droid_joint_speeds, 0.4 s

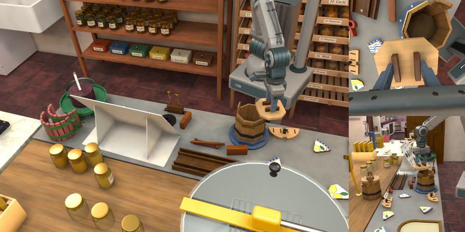R joints 14 17 53 113 -16 57 94, 421 219 239, 0 0 -100, -74 -67 0, 51. Torso joints 571. Base. Camera 1406 584 1127, -54 -50 -68, -62 78 -8

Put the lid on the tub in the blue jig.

[0.39, -0.30, -0.12, 0.27, 0.28, -0.12, 0.28, 0.63, 0.000, 0.000, 0.000, 0.000]
